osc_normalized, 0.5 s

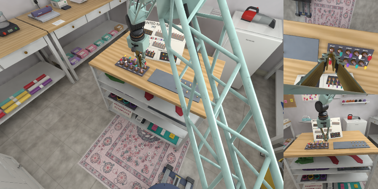R 729 661 107, 17 -2 -99, 0 100 -2, 10. Camera 44 248 778, 52 31 -80, 51 -86 0

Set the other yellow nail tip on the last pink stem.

[0.002, 0.018, -0.059, 0.000, 0.000, 0.000, 1.00]
